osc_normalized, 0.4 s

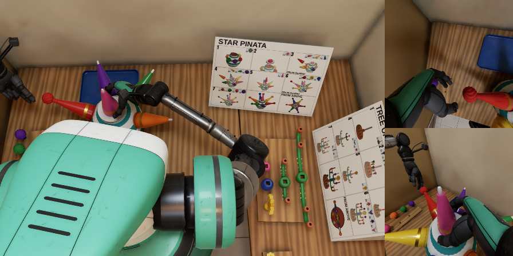R 416 112 221, -29 60 -75, 90 43 0, 69, tips 15 5 125, 23 89 125, 6 89 125, -10 40 66, -22 40 58. L 458 400 205, -50 -56 -66, -42 -51 75, 46, tips 15 -16 124, 24 -77 125, 6 -78 125, -10 -40 66, -22 -39 59. Base. Camera -131 -160 1312, 38 0 -92, -2 -100 0

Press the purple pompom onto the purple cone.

[-0.001, 0.003, 0.002, 0.001, -0.011, -0.288, -0.45, 0.000, 0.000, 0.000, 0.000, 0.000, 0.000, 0.000, 0.000, 0.000, 0.000, 0.000, 0.000, -0.001, -0.001, 0.007, -0.097, 0.089, -0.068, 0.382, 0.096, 0.219, -0.03, 0.000, 0.000, 0.000, 0.000, -0.008, 0.000, 0.000, 0.000, 0.000, 0.000, 0.000, 0.000, 0.000, 0.000, 0.000, 0.000, 0.000, 0.000]
